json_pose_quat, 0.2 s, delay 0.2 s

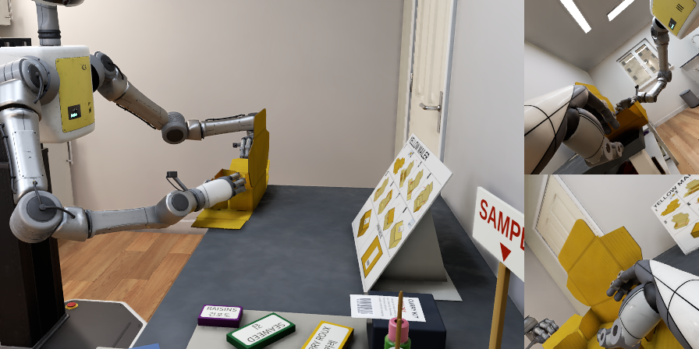R 592 -42 851, 0 99 -14, 96 3 27, 54, tips 13 16 134, 25 86 135, 7 86 135, -11 86 131. L 589 360 815, 2 -76 -64, -1 64 -76, 21, tips 15 -32 134, 25 -69 135, 6 -69 135, -12 -70 131. Base. Camera 891 -1530 1275, -12 96 -26, 99 12 -1
{"right": {"position": [0.592, -0.042, 0.851], "rotation": [0.395, -0.455, -0.601, -0.526], "gripper": 0.054, "thumb": [0.013, 0.016, 0.134], "index": [0.025, 0.086, 0.135], "middle": [0.007, 0.086, 0.135], "ring": [-0.011, 0.086, 0.131]}, "left": {"position": [0.589, 0.360, 0.815], "rotation": [0.005, -0.010, 0.907, -0.422], "gripper": 0.021, "thumb": [0.015, -0.032, 0.134], "index": [0.025, -0.069, 0.135], "middle": [0.006, -0.069, 0.135], "ring": [-0.012, -0.070, 0.131]}, "base": [0.000, 0.000, 0.000]}

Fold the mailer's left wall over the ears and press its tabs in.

{"right": {"position": [0.592, -0.043, 0.848], "rotation": [0.395, -0.454, -0.600, -0.526], "gripper": 0.059, "thumb": [0.012, 0.010, 0.134], "index": [0.025, 0.085, 0.135], "ring": [-0.012, 0.086, 0.132]}, "left": {"position": [0.601, 0.341, 0.787], "rotation": [-0.008, 0.020, 0.906, -0.422], "gripper": 0.020, "thumb": [0.016, -0.033, 0.134], "middle": [0.006, -0.070, 0.135]}}
